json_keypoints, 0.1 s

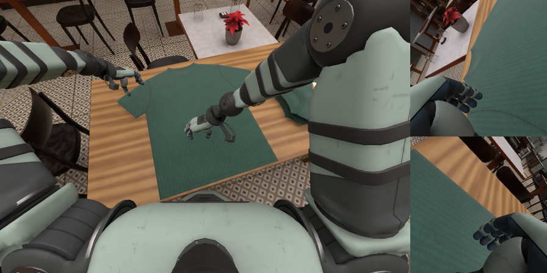R 374 21 892, 0 -1 -100, 1 100 -1, 50, tips 13 9 105, 17 71 105, 4 74 105, -10 75 102. L 588 302 927, 0 0 -100, -86 51 0, 62, tips 13 -3 105, 18 -79 107, 4 -76 105, -10 -77 102. Base. Head 0 63. Camera 118 2 1397, 45 0 -89, 0 -100 0
{"right": {"points": [374.0, 22.3, 1012.3, 373.5, -13.9, 892.6, 374.2, 56.5, 892.0], "thumb": [12.8, 9.2, 104.7], "index": [17.5, 70.9, 105.1], "middle": [3.5, 73.7, 105.2], "ring": [-10.1, 74.8, 102.0]}, "left": {"points": [588.9, 302.2, 1047.1, 553.2, 322.9, 927.2, 623.5, 280.7, 927.0], "thumb": [12.7, -3.1, 104.6], "index": [17.6, -79.4, 106.6], "middle": [3.6, -76.2, 105.1], "ring": [-10.2, -76.8, 102.0]}, "base": [0.0, 0.0, 0.000], "head": [-0.002, 1.100]}

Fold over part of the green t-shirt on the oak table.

{"right": {"points": [347.8, 50.3, 1002.8, 351.1, 12.1, 883.2, 344.1, 86.3, 882.5], "thumb": [12.8, 5.4, 104.6], "index": [17.5, 73.0, 105.1], "middle": [3.5, 72.9, 105.2], "ring": [-10.1, 73.7, 102.0]}, "left": {"points": [591.1, 320.0, 1032.0, 559.1, 340.5, 911.8, 623.8, 298.4, 912.2], "thumb": [12.8, -8.1, 104.7], "index": [17.6, -77.6, 106.4], "middle": [3.6, -74.2, 105.1], "ring": [-10.2, -75.6, 102.0]}}
